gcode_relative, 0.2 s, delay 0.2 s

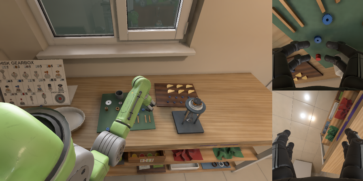R 473 -426 185, 0 0 -100, 64 77 0, 126, tips 18 -74 147, 18 74 147, -18 74 147, -18 -74 147. L 584 230 29, 26 0 -97, 2 100 0, 33, tips 19 25 131, 18 -24 131, -18 -24 131, -18 25 130. Base. Head 28 46. Camera 105 37 706, 61 33 -72, 47 -88 0

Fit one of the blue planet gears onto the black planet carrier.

T2 G91 G1 X1.0 Y-0.4 Z-0.2
